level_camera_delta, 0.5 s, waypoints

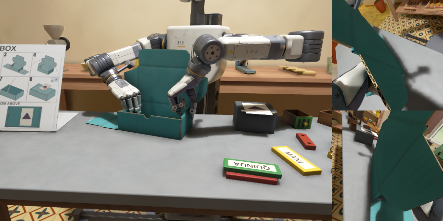R -101 258 756, 26 97 -1, 67 -18 -72, 0, tips 9 41 122, 17 49 125, 6 45 63, -10 43 56, -22 42 50. L 64 237 685, 18 98 -7, 92 -20 -35, 6, tips 15 -28 124, 17 -54 123, 6 -44 69, -10 -41 61, -21 -39 56. Base. Camera 287, 0 31 95, 100 -1 0

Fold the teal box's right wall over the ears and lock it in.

R501506500501500498501t518527486i505478489m500500500r500500500l500500500 L501519498496500487501t500498500i499494502m500500500r500499500l500500500 B500500500
